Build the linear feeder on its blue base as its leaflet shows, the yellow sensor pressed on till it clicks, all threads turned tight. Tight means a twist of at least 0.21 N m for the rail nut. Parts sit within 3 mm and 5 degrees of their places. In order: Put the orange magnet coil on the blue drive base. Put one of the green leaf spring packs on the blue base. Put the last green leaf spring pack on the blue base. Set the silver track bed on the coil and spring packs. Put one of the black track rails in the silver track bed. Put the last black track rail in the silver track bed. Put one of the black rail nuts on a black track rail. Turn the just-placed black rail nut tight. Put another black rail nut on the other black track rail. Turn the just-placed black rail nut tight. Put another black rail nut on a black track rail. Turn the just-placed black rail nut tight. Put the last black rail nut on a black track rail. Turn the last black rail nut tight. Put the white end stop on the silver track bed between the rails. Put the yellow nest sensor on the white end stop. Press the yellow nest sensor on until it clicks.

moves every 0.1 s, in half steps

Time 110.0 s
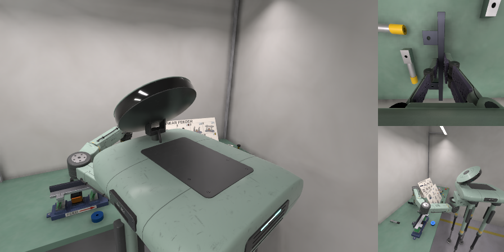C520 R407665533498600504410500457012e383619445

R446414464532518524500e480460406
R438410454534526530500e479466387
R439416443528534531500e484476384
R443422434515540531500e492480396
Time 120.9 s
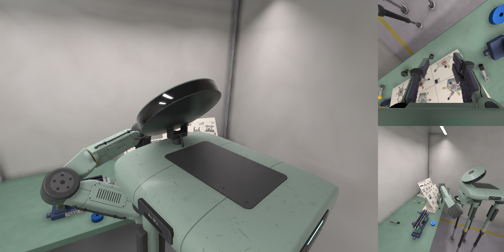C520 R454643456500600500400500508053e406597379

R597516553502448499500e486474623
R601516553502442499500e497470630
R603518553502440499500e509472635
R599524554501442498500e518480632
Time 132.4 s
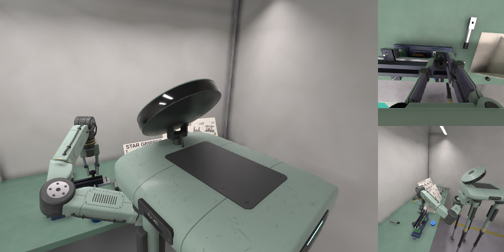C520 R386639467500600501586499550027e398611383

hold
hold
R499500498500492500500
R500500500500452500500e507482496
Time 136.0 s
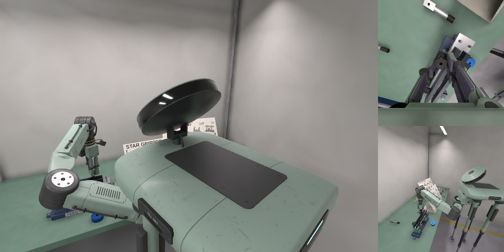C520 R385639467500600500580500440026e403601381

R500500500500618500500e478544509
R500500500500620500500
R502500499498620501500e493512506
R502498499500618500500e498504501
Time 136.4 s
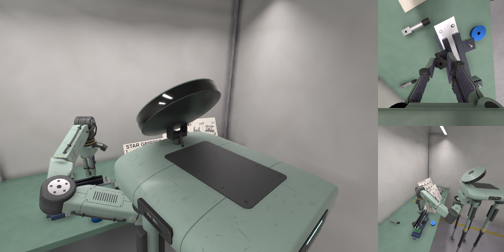C520 R385639467500600500495500400026e400608383

R501498498500620500500e503494497
R499500498498620501500e499502502
R501498498501618502500e503494497
R501498498501620502500e503496495
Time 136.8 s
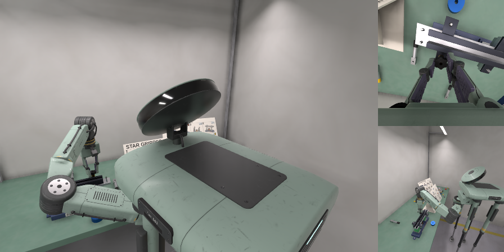C520 R385639467500600501420501441026e400608383

R499498496499616502500e503494497
R499500496498618501500e500500500
R499498496499618502500e501498498
R499498496501618502500e501500498
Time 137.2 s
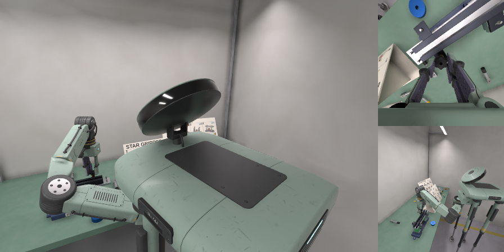C520 R386639467500600500402500522026e400608383

R497498497501620502500e503494497
R497498497501620502500e499502498
R497498497501618502500e501498498
R497498497501620502500e500500500
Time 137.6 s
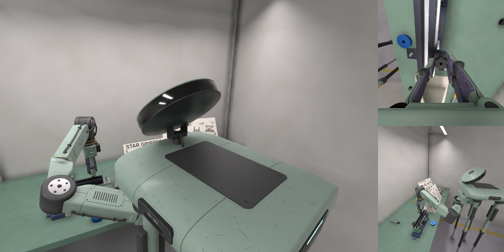C520 R386639467501600500455500589026e400608383

R497498497501620502500e501498498
R497498497501618502500e499502498
R498498499501618502500e501498498
R498498499501620502500e501500498
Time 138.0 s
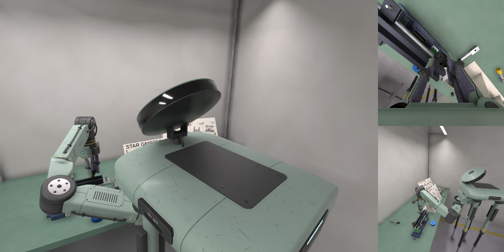C520 R386639467500600500539500592026e400608383

R498498499502618501500e501498498
R496498499502612501500e498508499
R498498501502572501500
R498498501502526501500
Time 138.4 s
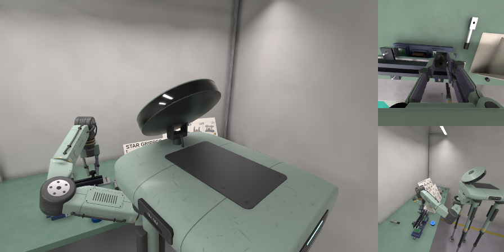C520 R385639467500600500586500551026e399609383

hold
hold
R498498501500498500511
hold
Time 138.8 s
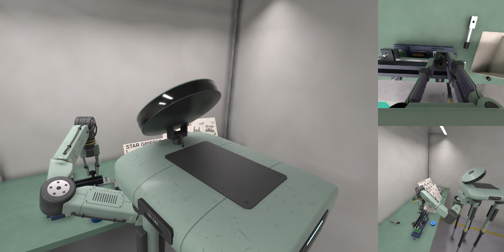C520 R385639467500600499587500550028e399610383

hold
hold
R500500500502492499500
R500500500502452499500e507486494
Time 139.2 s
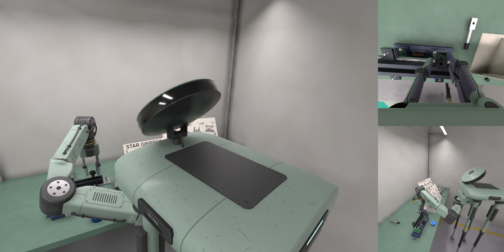C520 R385639467500600500583499556037e399610383

R500500500500408500500e516468489
R500500500500386500500e520458490
R500500500500384500500e522458491
R500500500500384500500
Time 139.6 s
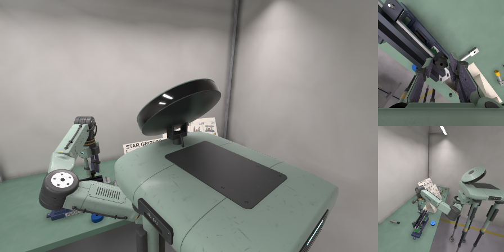C520 R385639467500600500516500599037e403602381

R500498500500384500500e508484498
R500498500500380500500e502496499
R500500500502382499500e500500500
R500502500500380500500e498504501
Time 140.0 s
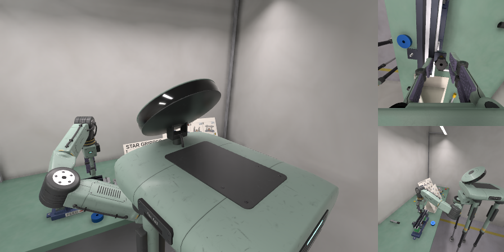C520 R385639467500600500435500576037e404599381

R501500502500382500500
R501500502500380500500e498502501
R500500500500380500500e498504499
R500500500502380499500e498504501
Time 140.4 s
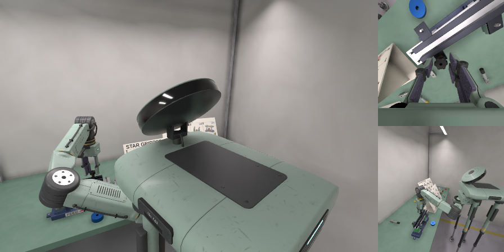C520 R385639467500600500400500498037e404599381

R500500500500380500500e499504498
R500500500500382500500
R500500500500380500500e502496499
R500500500502380499500
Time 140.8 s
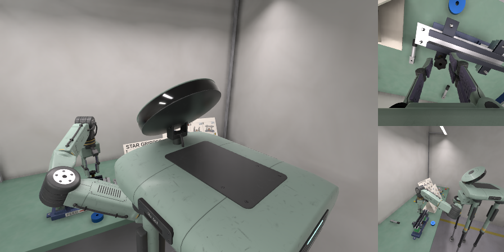C520 R385639467500600500437500422037e404599381

R500500500502384499500e498504499
R499500498500382500500e500502500
R500500500499382498500e498504501
R500500500500382500500e498502501
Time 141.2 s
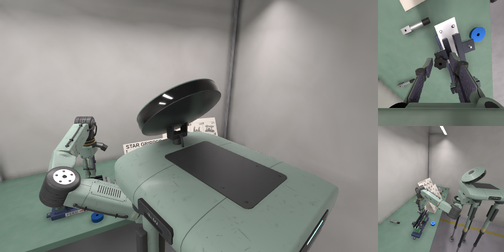C520 R385639467500600500520500402037e404599381

R500500500500384500500e500500500
R500500500502382499500e499504498
R500500500502390499463
R500500500500430500500e504494499
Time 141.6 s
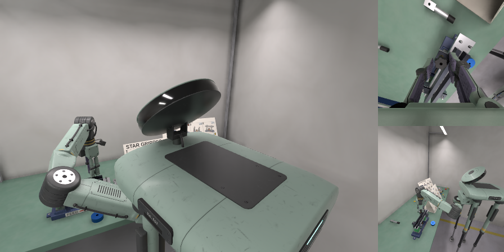C520 R385639467500600501584500446033e405598380

R500500500500474500500
hold
R500500500500500500500
hold
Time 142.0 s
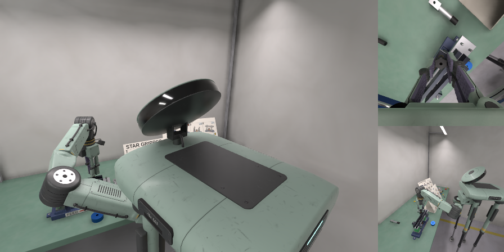C520 R385639467500600500587500450026e405598381

hold
hold
R500500500500548500500
R500500500500598500500e479536506
R500500500500618500500
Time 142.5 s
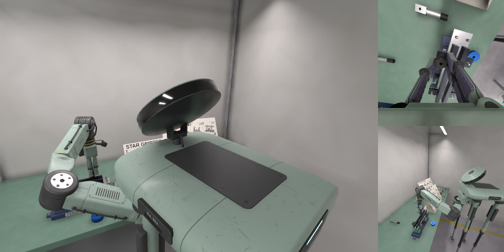C520 R385639467500600500557500418026e403602381

R500500500500618500500e480540510
R500500500500620500500e488524508
R502500499500620500500e497506503
R502500499501618502500e499502498
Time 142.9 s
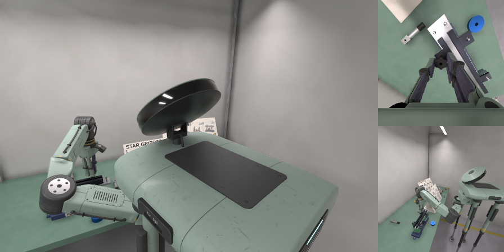C520 R385639467500600500473500404026e400607382

R501498498501620502500e500502500
R501498498500618500500e500500500
R501498498498620501500e500498500
R501498498498618501500e500498500
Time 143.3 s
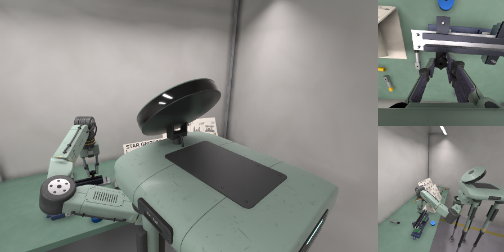C520 R385639467500600501414501449026e400608383

R499498498499618502500e501498502
R499498498499620502500e502498499
R499498498501618502500e501498498
R499498496501620502500e505490496
